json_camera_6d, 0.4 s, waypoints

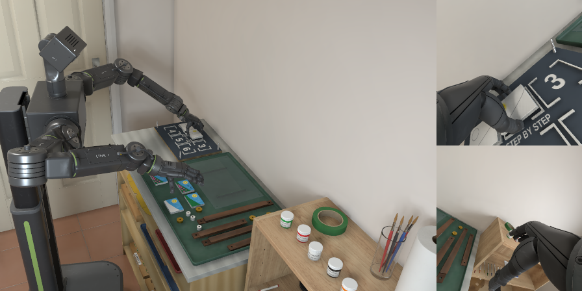R -100 125 1400, 36 77 52, 93 -36 -11, 81, tips 13 -10 103, 18 89 104, 3 90 105, -11 90 102, -24 88 86. L -121 -63 2244, -1 86 51, -89 22 -39, 52, tips 13 -8 104, 20 -72 105, 5 -72 105, -8 -36 47, -19 -35 42. Base. Camera 2000, 6 -85 -52
{"right": {"position": [-0.100, 0.125, 1.400], "rotation": [-0.109, -0.524, 0.845, 0.925, -0.364, -0.107], "gripper": 0.081, "thumb": [0.013, -0.010, 0.103], "index": [0.018, 0.089, 0.104], "middle": [0.003, 0.090, 0.105], "ring": [-0.011, 0.090, 0.102], "little": [-0.024, 0.088, 0.086]}, "left": {"position": [-0.121, -0.063, 2.244], "rotation": [0.447, 0.458, -0.768, -0.894, 0.219, -0.390], "gripper": 0.052, "thumb": [0.013, -0.008, 0.104], "index": [0.020, -0.072, 0.105], "middle": [0.005, -0.072, 0.105], "ring": [-0.008, -0.036, 0.047], "little": [-0.019, -0.035, 0.042]}, "base": [0.000, 0.000, 0.000]}

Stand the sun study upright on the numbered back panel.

{"right": {"position": [-0.100, 0.125, 1.400], "rotation": [-0.109, -0.525, 0.844, 0.925, -0.364, -0.107], "gripper": 0.081, "thumb": [0.013, -0.010, 0.103], "index": [0.018, 0.089, 0.104], "middle": [0.003, 0.090, 0.105], "ring": [-0.011, 0.090, 0.102], "little": [-0.024, 0.088, 0.086]}, "left": {"position": [-0.123, -0.059, 2.249], "rotation": [0.446, 0.489, -0.749, -0.895, 0.223, -0.387], "gripper": 0.037, "thumb": [0.013, -0.020, 0.103], "index": [0.020, -0.066, 0.105], "middle": [0.005, -0.064, 0.104], "ring": [-0.008, -0.036, 0.047], "little": [-0.018, -0.035, 0.043]}, "base": [0.000, 0.000, 0.000]}
